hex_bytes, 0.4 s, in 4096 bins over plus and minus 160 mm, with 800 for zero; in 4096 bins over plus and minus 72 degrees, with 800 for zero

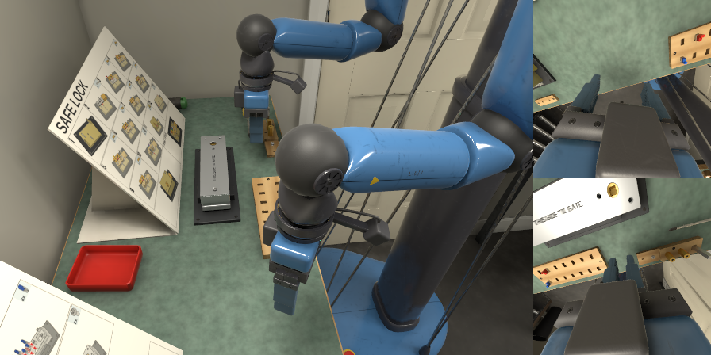R -13 482 684, 0 100 -1, -1 1 100, 18. L 50 461 294, 0 100 0, 37 0 93, 75. Base. Camera 575, 1 67 74, 100 -2 0

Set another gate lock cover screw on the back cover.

68EA5F8097F57FD360CFF800800800800800800331800800800
